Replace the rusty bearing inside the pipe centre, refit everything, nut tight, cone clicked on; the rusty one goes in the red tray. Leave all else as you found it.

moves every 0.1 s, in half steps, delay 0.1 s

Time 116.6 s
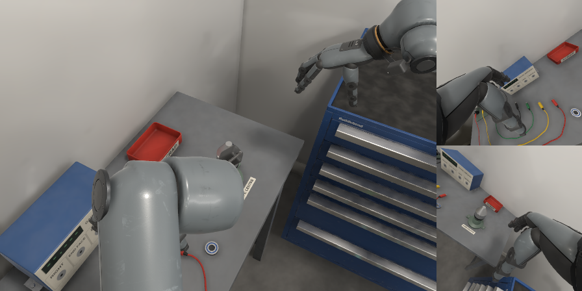C550 R562626396501600500411501545096t517487622i529606624m506607625r482607621e669590357 L476619313499600501589501455096t517513622i529394623m506393625r482393621e502598215

hold
B505500498
B516500494
B531500488
B545499482
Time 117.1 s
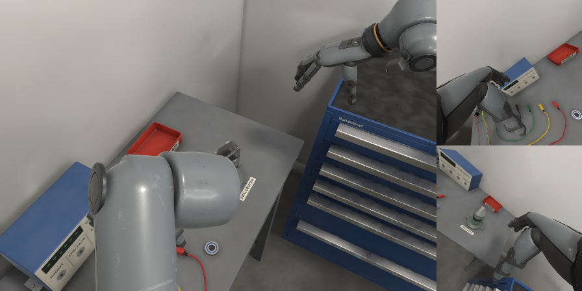C550 R560625399500600500411500546096t517487622i529606624m506607625r482607621e665590359 L472618317499600501589502454096t517513622i529394623m506393625r482393621e495598220

B555499478
L493506507 B558499478
B555499480
B547499482
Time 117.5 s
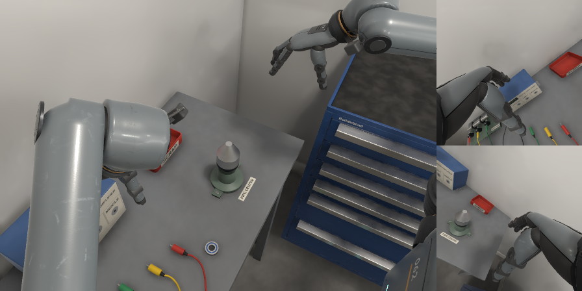C550 R545627417501600499415501553096t517487622i529606623m506607625r482607621e650590367 L451620341500600500585500448096t517513622i529394623m506393625r482393621e472598239

B535499487
B520500494
hold
hold
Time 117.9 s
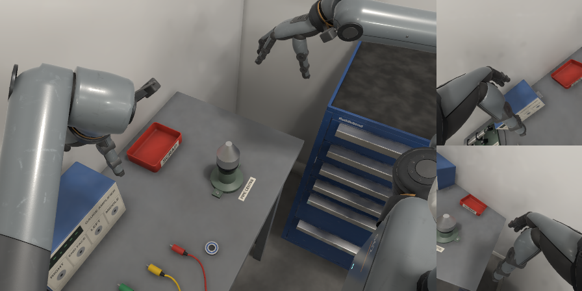C550 R541627422501600499416501554096t517487622i529606623m506607625r482607621e644590371 L447620348500600500584500446096t517513622i529394623m506393625r482393621e463598248

hold
hold
hold
hold
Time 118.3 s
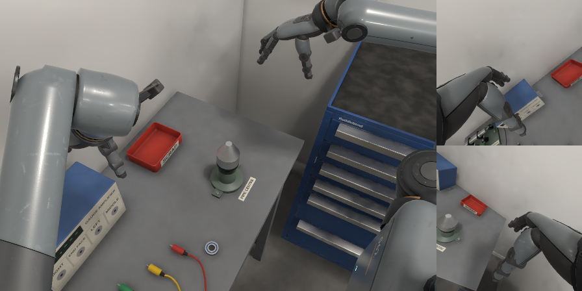C550 R542626421501600499416501554096t517487622i529606623m506607625r482607621e644590371 L447620347499600501584501446096t517513622i529394623m506393625r482393621e463598247

hold
hold
hold
hold
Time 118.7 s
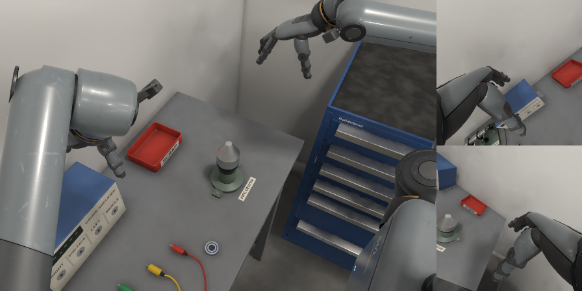C550 R542626420500600500416501554096t517487622i529606623m506607625r482607621e644590371 L448619346499600501584501446096t517513622i529394623m506393625r482393621e463598247

hold
hold
hold
hold
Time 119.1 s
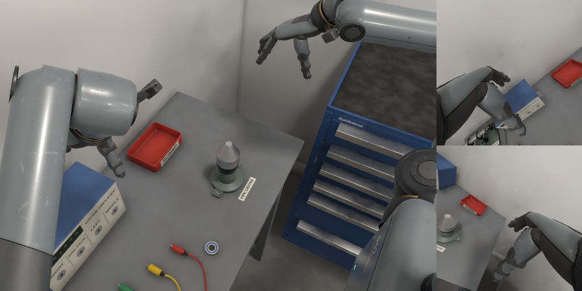C550 R542626421500600499416501554096t517487622i529606623m506607625r482607621e644590371 L447619346499600501584501446096t517513622i529394623m506393625r482393621e463598247

hold
Rr500499500
Rr502482501
Rr504452490
Rr505437462
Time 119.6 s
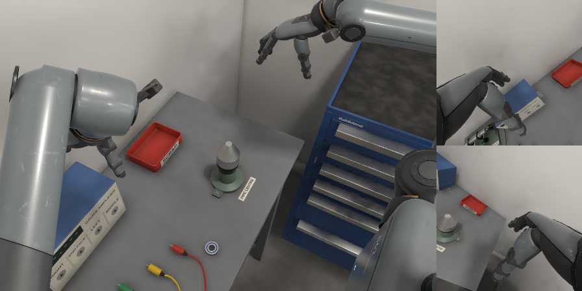C550 R542626421500600499416501554096t517487622i529606623m506607625r484587622e644590371 L447619346499600501584501446096t517513622i529394623m506393625r482393621e463598247

Rr503454450
Rr501480460
Rr500497479
Rr500499491
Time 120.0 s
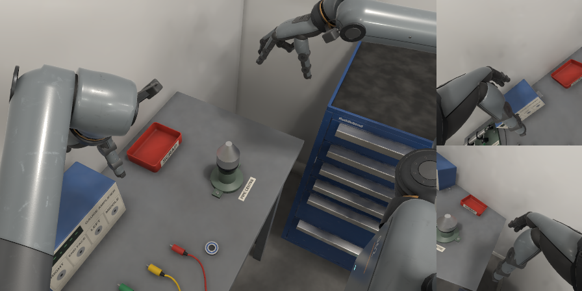C550 R542626421500600499416501554096t517487622i529606623m506607625r487540570e644590371 L447619346499600501584501446096t517513622i529394623m506393625r482393621e463598247

R500500498t500502501i500498501m500498500
R490508487500494500500t500507502i499493501m500492500
R476520473500488500500t500509501i499491501m500493500
R460534457500480500500t500513503i500494501m500492500r500500499
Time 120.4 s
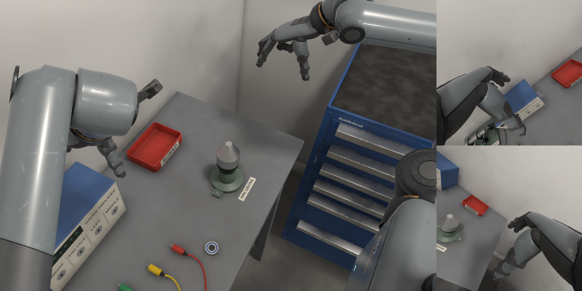C550 R539629417501600500413501549088t517495624i528598625m506600625r487540567e644590372 L448619346499600501584501446096t517513622i529394623m506393625r482393621e463598247

R448544442500472500500t500502500i500499500m500499500
R439550433500468500500t500502500i500497500m500496500
R437552429500468502500t500516501i499491501m500492500r500500499
R439552429500468502500t500499500i500499500m500498500r500500501
